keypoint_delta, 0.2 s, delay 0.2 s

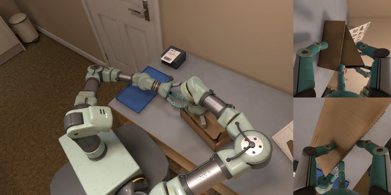R 139 834 518, 21 97 15, -79 26 -56, 68, tips 0 -30 145, 41 27 146, -42 23 146. L 83 891 652, 88 23 -40, 40 -83 39, 83, tips 0 48 146, 42 -25 147, -42 -29 147. Base. Camera 978, -11 79 60, 99 14 0

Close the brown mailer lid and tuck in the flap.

R501497502494503496501498499t500495500i500492500m502498500 L527493524502497501498506501t500500500i501500500m515481495 B500500500
